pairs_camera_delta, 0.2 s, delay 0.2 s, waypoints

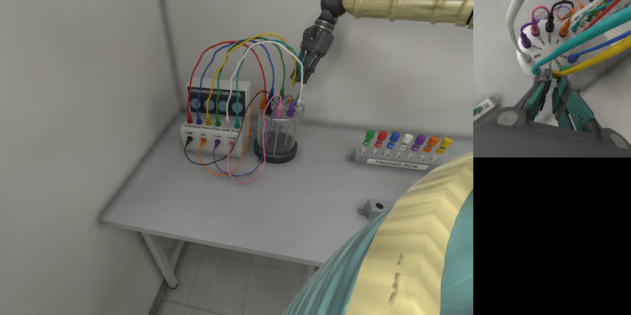R 222 -284 806, -33 81 49, -43 -59 68, 12. Base. Camera 602, -1 -75 -66

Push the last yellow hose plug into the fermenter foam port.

position x=+0 y=+16 z=+11 rotation rx=-0.4 ry=+0.4 rz=+0.2 grip=-6
